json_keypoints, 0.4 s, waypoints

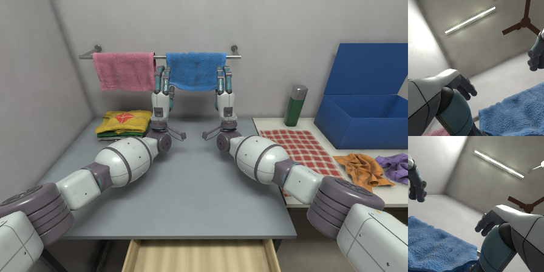R 1017 -64 1086, 88 12 46, -46 -5 89, 92, tips 22 2 153, 30 114 155, 6 114 155. L 1011 139 1088, 87 -14 47, 46 -5 -88, 92, tips 22 -2 153, 30 -114 155, 6 -114 154. Base. Head 0 36. Camera 235 0 1369, 81 0 -58, 0 -100 0
{"right": {"points": [911.8, -78.6, 1030.9, 1042.9, -61.4, 1036.8, 991.4, -67.5, 1136.0], "thumb": [21.5, 1.7, 153.2], "index": [29.5, 114.1, 154.5], "middle": [6.1, 113.9, 154.9]}, "left": {"points": [906.3, 155.5, 1032.5, 1037.0, 136.2, 1039.0, 985.2, 142.1, 1137.8], "thumb": [21.6, -2.0, 153.5], "index": [29.7, -114.3, 154.8], "middle": [5.8, -114.0, 154.4]}, "base": [0.0, 0.0, 0.000], "head": [-0.001, 0.620]}

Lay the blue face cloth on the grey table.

{"right": {"points": [911.8, -78.6, 1030.9, 1040.5, -61.7, 1041.6, 993.9, -67.2, 1131.3], "thumb": [21.5, 7.7, 153.2], "index": [29.5, 109.6, 154.5], "middle": [6.1, 108.9, 154.9]}, "left": {"points": [906.3, 155.5, 1032.5, 1035.2, 136.4, 1042.7, 987.1, 141.8, 1134.3], "thumb": [21.6, -6.0, 153.5], "index": [29.7, -110.3, 154.9], "middle": [5.8, -109.5, 154.4]}}
